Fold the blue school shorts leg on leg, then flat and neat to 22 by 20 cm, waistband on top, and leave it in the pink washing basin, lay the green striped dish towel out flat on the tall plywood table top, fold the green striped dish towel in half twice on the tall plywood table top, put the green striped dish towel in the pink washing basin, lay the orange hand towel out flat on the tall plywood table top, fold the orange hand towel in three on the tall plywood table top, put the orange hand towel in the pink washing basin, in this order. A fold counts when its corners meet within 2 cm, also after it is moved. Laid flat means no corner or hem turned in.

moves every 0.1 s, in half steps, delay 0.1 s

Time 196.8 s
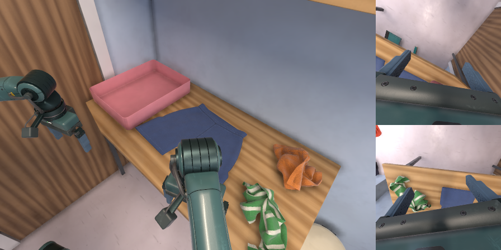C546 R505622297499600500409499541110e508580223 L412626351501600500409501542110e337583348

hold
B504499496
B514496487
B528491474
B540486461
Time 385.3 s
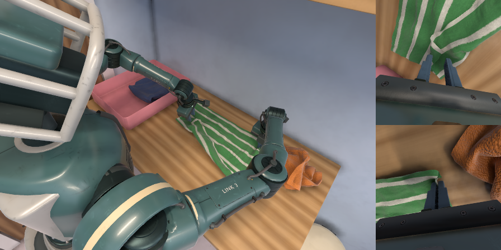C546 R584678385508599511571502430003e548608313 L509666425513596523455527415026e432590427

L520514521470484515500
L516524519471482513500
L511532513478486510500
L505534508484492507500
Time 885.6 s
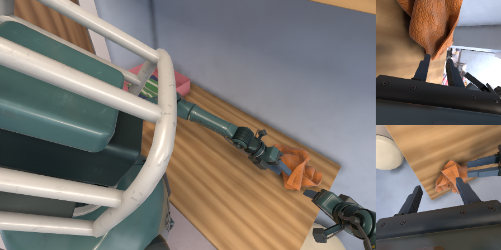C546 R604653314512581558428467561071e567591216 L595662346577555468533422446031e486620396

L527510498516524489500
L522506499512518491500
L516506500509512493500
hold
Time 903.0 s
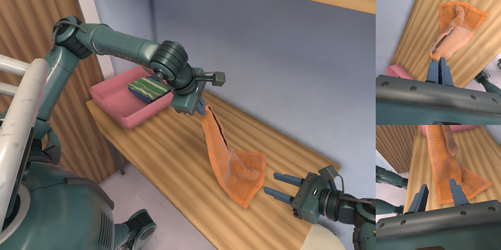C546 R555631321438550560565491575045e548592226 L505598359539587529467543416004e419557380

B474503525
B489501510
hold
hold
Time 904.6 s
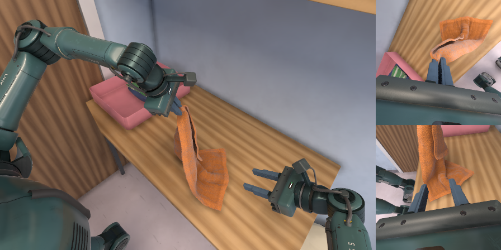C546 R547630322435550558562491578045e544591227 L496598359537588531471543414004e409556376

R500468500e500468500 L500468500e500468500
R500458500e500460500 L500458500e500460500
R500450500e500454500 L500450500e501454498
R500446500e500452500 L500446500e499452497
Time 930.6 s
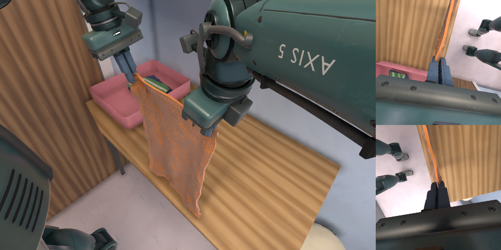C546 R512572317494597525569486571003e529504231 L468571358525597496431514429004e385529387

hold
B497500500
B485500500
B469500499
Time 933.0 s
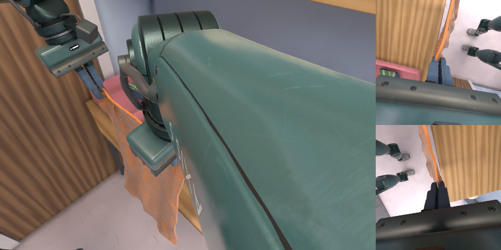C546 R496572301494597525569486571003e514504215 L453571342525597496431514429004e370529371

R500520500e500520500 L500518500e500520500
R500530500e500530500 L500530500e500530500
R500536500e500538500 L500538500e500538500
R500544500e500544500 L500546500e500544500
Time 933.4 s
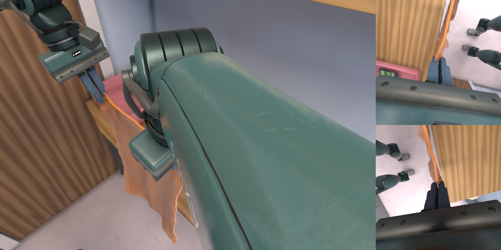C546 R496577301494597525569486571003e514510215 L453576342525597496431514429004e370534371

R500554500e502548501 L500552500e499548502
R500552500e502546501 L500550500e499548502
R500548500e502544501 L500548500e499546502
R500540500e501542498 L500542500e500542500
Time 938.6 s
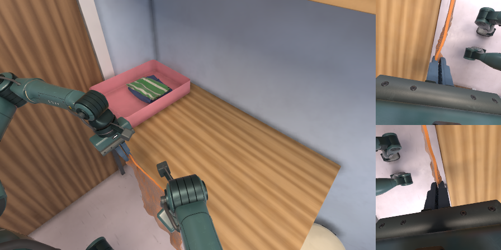C546 R499640303493597523569488571003e516567219 L456638345523597494431512429004e372592372

R524550526496500502500e520534533 L521550527498500503500
R524550526e521540531 L524550526
R526548527496500502500 L523550528496500502500
R526546527496500502500 L525548529496500502500
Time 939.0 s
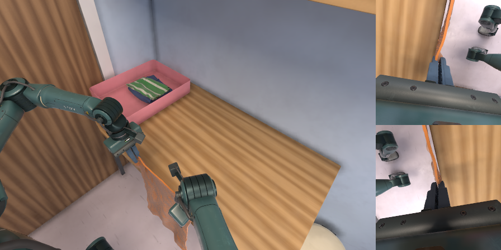C546 R504651309492597521570491571003e519574227 L461649350521597492430509429004e376597373

R527546528495500504500 L526548530495500504500
R531548530497500505500 L529548529497500505500
R532546533497500505500 L530546532497500505500
R532544533495500504500 L531544535495500504500
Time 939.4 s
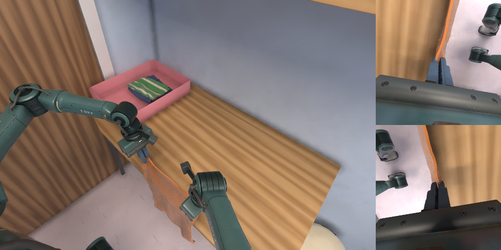C546 R510661315488598518570495571003e521582235 L467659357518598489430505429004e382602373

R533538534494500506500 L532538536495500504500e541514494
R537532536494500506500 L535532535495500504500
R537524539495500504500 L537524539495500504500
R538518541495500504500 L538520541495500504500
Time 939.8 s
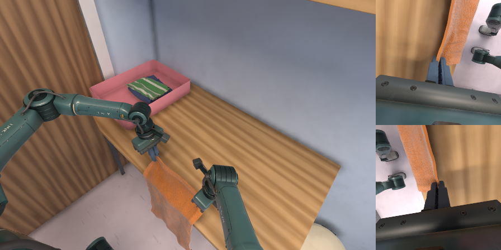C546 R518668323485598514570501571003e521590244 L474666364514598485430499429004e391606372

R540514543495500504500 L540514543497500505500
R541514541495500504500 L540514543497500505500
R537510539 L536510538496500502500
R532506533498500503500 L532506533
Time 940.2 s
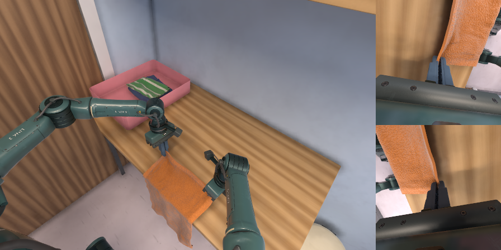C546 R526671331482598510570506571003e518598255 L482669373511598481430494429004e403609367

R525502524 L524502526499498502500
R519502516 L516500519
R511500509 L508500510
R502500504 L502500504
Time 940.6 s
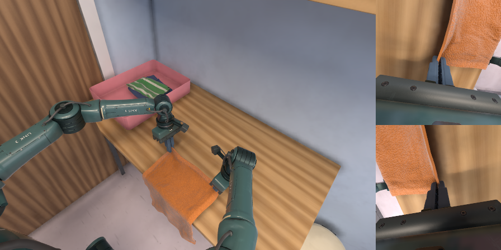C546 R530671335480598510570507571003e515602261 L486669377510598481430493429004e409611364

hold
hold
hold
hold
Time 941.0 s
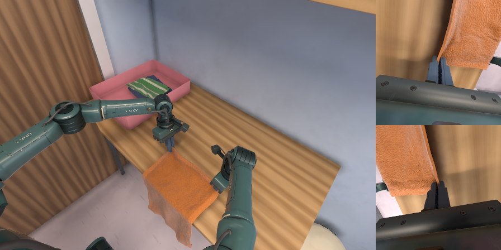C546 R530671335481598510570506571003e515602261 L486669377510598481430493429004e409611364

R500500500497500501500
B502500500
R500500500 B509500500
B520500500
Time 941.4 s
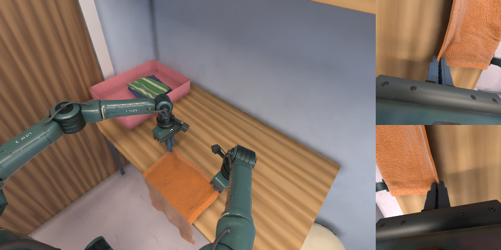C546 R531671336481598509570507571003e515602262 L487669378511598481430494429004e410611365

B533500501
B545500501
B555500501
B561500500
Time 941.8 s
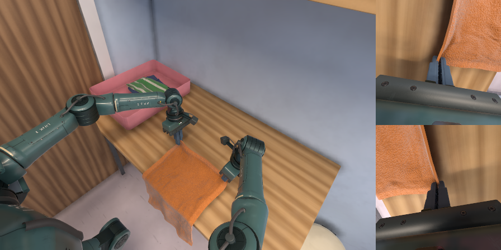C546 R543671349481598509570507572003e527602275 L499669390511598481431494428004e422610378

B565500501
B566500501
B564500501
B559500500
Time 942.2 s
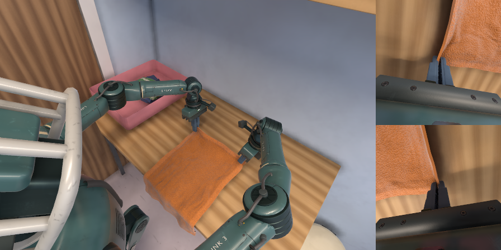C546 R562671369480598509569507572003e547602295 L518669410510598481431493428004e441610397

B552500501
B543500501
B532500501
B518500500
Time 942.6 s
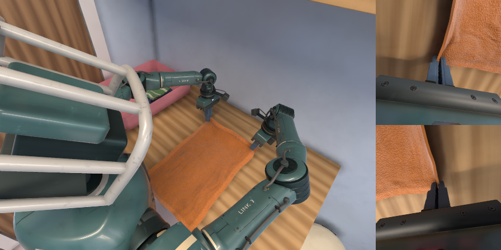C546 R575671383480598509569508572003e560602309 L531670424510598481431493428004e454611411

hold
hold
hold
hold
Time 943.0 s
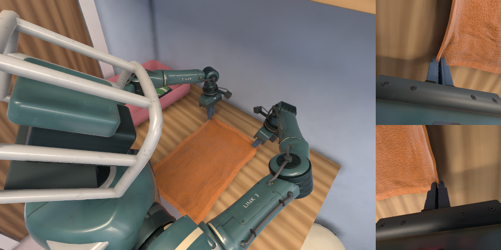C546 R576671384480598509569507572003e561602310 L532669425511598481431494428004e455610412

hold
hold
R502500501 L502500501
R504502505 L504502505
R506504506500500500500 L506504506
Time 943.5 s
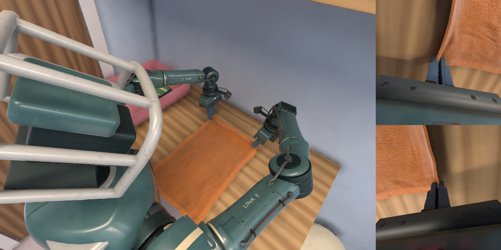C546 R576671384480598509569507572003e561602310 L532669425511598481431494428004e456611411

R506504506 L507504509
R506504506501500498500 L507504509501502498500
R508504507 L509504508
R508504507503502499500 L509504508
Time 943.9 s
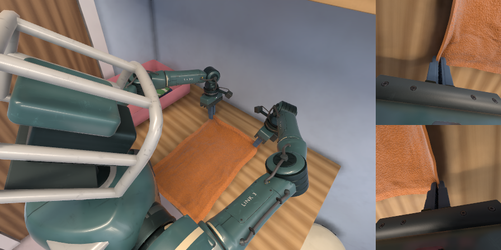C546 R578672385481598510569506572003e559604312 L534670427511598481430494429004e458612410

R507506509 L508504507
R508506507 L507504509503500499500
R507506509501500498500 L507506509504500498500
R508506507502500497500 L507508509504500498500
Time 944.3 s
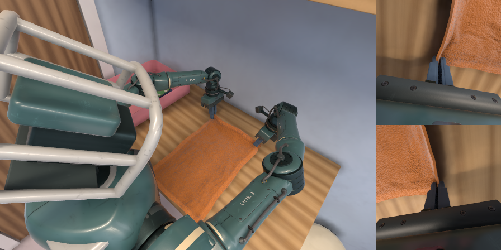C546 R579673387481598511570505571003e558606314 L536671428512598482430495429004e460612409

R508508507503500495500 L507508509502500497500
R508508507504500498500 L508508507502500497500
R508508507504500498500 L508508507504500498500
R506508506504500498500 L506508506504500498500
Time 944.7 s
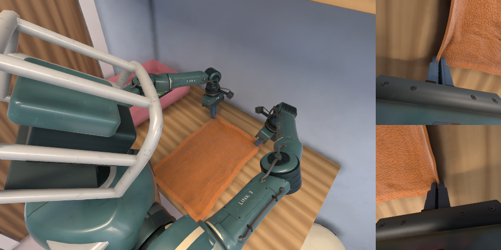C546 R581675388484598513570502571003e558607314 L537673430514598484430498429004e461613408

hold
R502502501 L501502503501500498500
hold
L500500500
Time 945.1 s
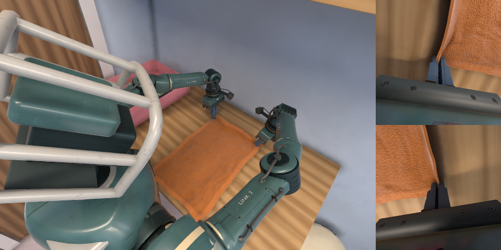C546 R581675389485598515570500571003e558607314 L538674431515598486430500429004e461614408

hold
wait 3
R498502499
hold
R498500499
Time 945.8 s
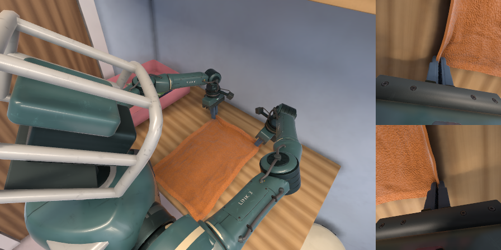C546 R581676389485598515570500571003e558607314 L538674431515598486430500429004e461614408

hold
R500500500
R500500500500500500510 L500500500500500500496
R500500500501500498504
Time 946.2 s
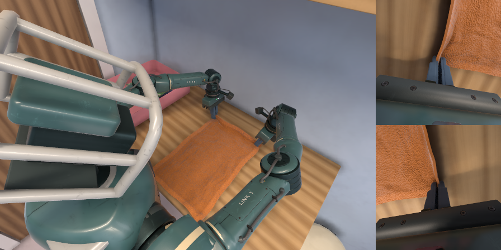C546 R581676389485598515570500571007e558607314 L538674431515598486430500429003e461614408

R502500501501500498504 L500500500500500500507
R502498501 L500500500501500498500
R502498501501500498507 L502500501501500498512
R503498502 L502500501501500498500
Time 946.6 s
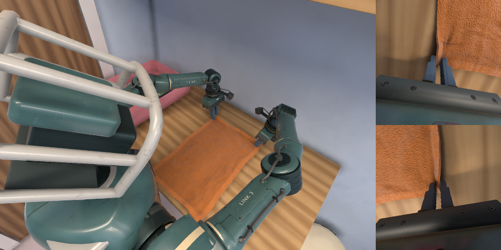C546 R581675389486598515570499571016e559607314 L538674431516598486430501429017e460613408

R505500503502500497503 L503500502504500498503
R505502508505500496500 L504500505505500496500
R508500510507500492504 L507500509506500494504
R510500511507500492500 L510502511507500492500
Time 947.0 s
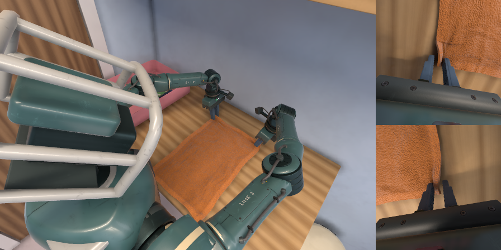C546 R583675390489598518570494571023e559606313 L539674432518598489430505429024e459613409

R512500512509500493503 L513502513507500492503
R513502513509500493500 L513502513507500492500
R513500513507500492504 L515500514507500492503
R514498515507500492500 L514498515509500493500
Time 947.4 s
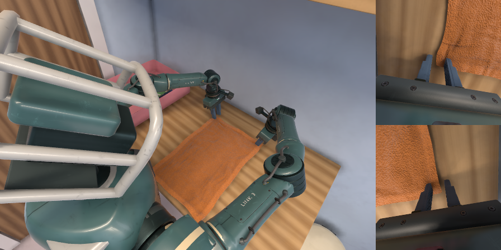C546 R585676393495597523569487571030e560606312 L542674434524597494431513429030e459614409

R515496518509500493503 L514496515509500493504
R514494515509500493500 L514494515510500492500
R511492513510500492504 L513492513508500491504
R509488508508500491500 L509490508508500491500
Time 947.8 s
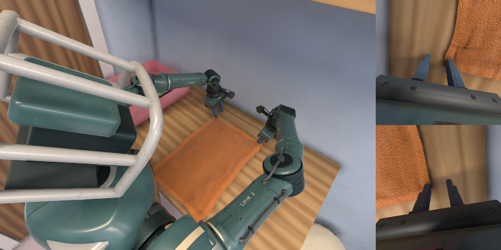C546 R588674396500596529569479570037e560606312 L545673438529596500432521430038e459613409

R505484503509500489506 L505484503510500492506
R500476500511500490500 L500476500511500490500
R498470496511500490505 L498468499512500488505
R496466495511500490500 L495466497511500490500
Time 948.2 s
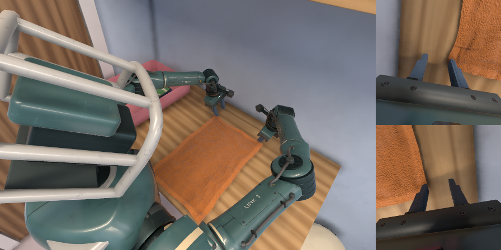C546 R589670396507593536566469568048e563600307 L545668438536593507434531432049e453610413

R494466494510500492504 L494466494508502491503
R493470491506500494500 L492468493506502494500
R488472488 L490472489502500497503
R484474484e501466479 L486476485
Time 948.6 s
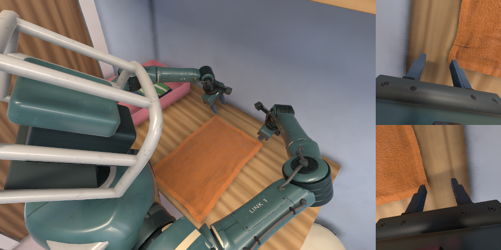C546 R587663395511591540565463566052e564593302 L543661436541591511435537434055e447606416

R479476476500500500504 L478476478
R473478472 L473476472
R468480467500500500503 L468478467500500500504
R465480465 L465480465
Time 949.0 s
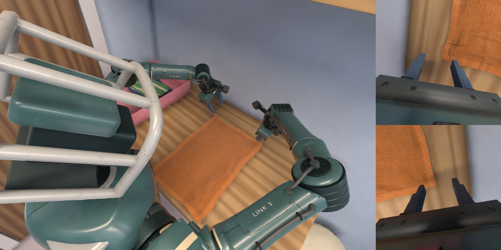C546 R581658389511591541565462566059e565586296 L538656431541591512435538434059e440603418

R467482466 L467482466
R473488472e505484473 L473486472
R485494482 L484494484
R492498493 L494500494
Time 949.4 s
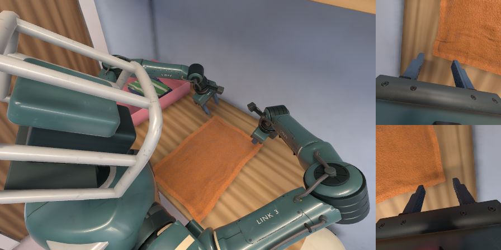C546 R576655383511591541565462566059e566582290 L532653425541590512435538434059e434600419

L499500497
R500500500
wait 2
B499500500
B493500500
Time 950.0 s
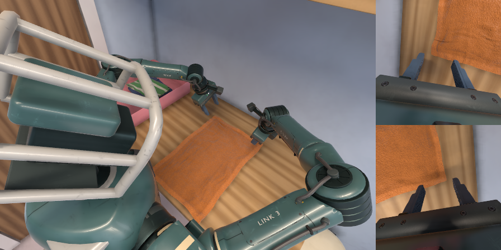C546 R576655383511591541565462566059e566581289 L532653425541591511435538434059e434600419

B484499500
L498498499 B472499499
B460499499
B450499499
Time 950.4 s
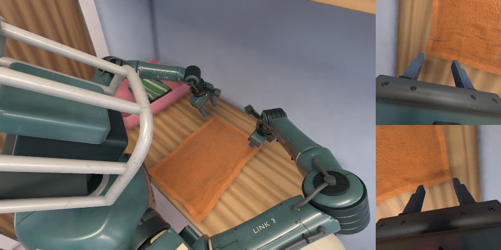C546 R571655377511591540565463566059e559581281 L527654419541591511435537434059e427600411

B443498499
B438498499
B435498499
B433498499
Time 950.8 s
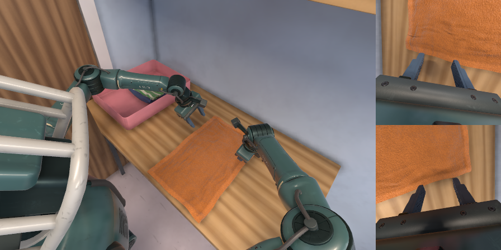C546 R554655359511591541565463566059e541581262 L511654400541591511435537434059e410600393

B433498499
B436498499
B442498499
B449498499
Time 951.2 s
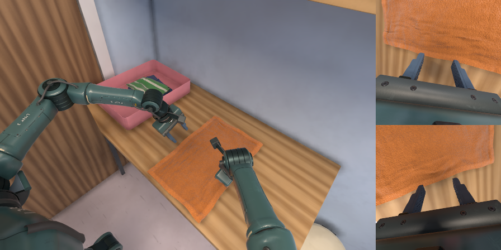C546 R535655338511591541565462566059e523581242 L492653379541591511435538435059e392600373

B458498499
B468499500
B480500500
B491500500
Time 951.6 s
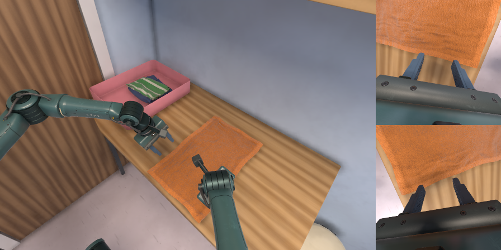C546 R524655325511591541565462566059e513581231 L481653367541591511434538435059e382600362

hold
hold
hold
hold
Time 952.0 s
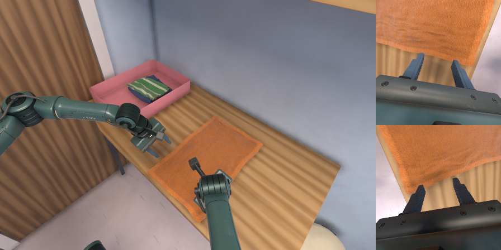C546 R524655325511591541566463566059e513581231 L480654366541591511434538435059e382600362

hold
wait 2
R500498500 L500498500
Re499506497 Le500506500
Re498510496 Le498510499
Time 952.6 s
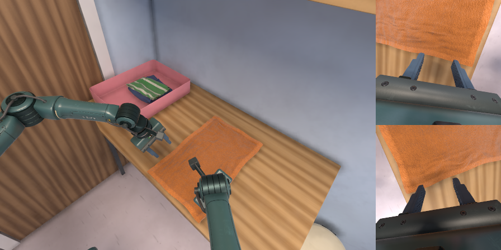C546 R523655325511591541565462566059e513582231 L480653366541591511434538435059e382600362

Re498514496 Le499512497
Re496516495 Le499514497
Re497520493 Le501518498
R500498500e497522493 Le501520498
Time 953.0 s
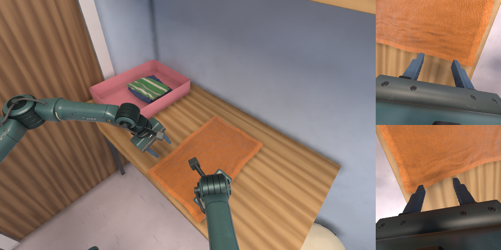C546 R523655324511591541566463566059e512585230 L480653366541591511434537435059e382604361

Re496524495 Le500520496
Re494526494 Le500524496
Re494528494 Le502526497
Re493528496 L502498501e503524495
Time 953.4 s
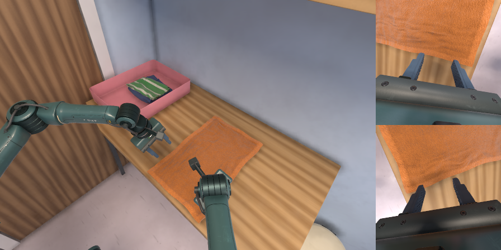C546 R523655325511591541566462566059e511591228 L480653366541591511434538435059e382609361

Re493528496 Le503524495
Re493528496 Le503524495
Re494528499 Le503524495
Re494528499 L500500500e503524495
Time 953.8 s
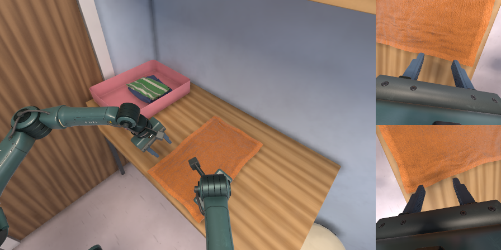C546 R523655324511591541566463566059e510597228 L480653366541591511434537435059e383614359

R500500500e494528499 Le504524493
Re492528498 Le504524493
Re491528499 Le504524493
R500500500e493524500 Le504520493
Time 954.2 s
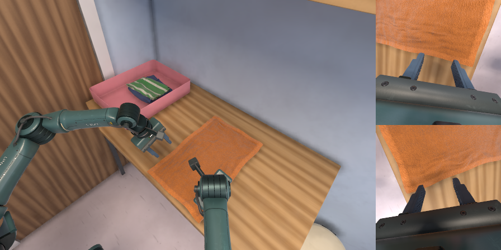C546 R523655324511591541566462566059e508603227 L480653366541591511434537435059e384619358

Re495520501 Le503516495
hold
Re497510501 L500502500e502510497
hold
